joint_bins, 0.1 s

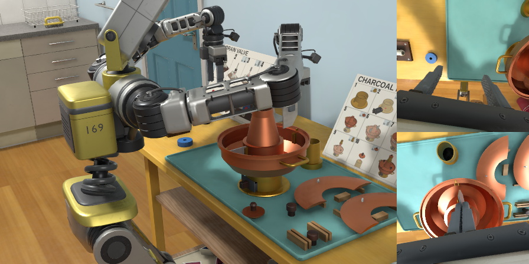R joints 100 27 -83 81 -83 103 45, 494 -119 238, 0 -1 -100, 19 -98 1, 2. L joints 107 45 -83 106 -72 104 -121, 401 176 269, 0 0 -100, -10 -100 0, 79. Torso joints 377. Base. Camera -314 -1312 712, 37 86 -35, 91 -42 -6

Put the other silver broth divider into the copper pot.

128 127 125 128 128 125 133 0 128 128 128 128 128 128 128 182 129 128 128 128
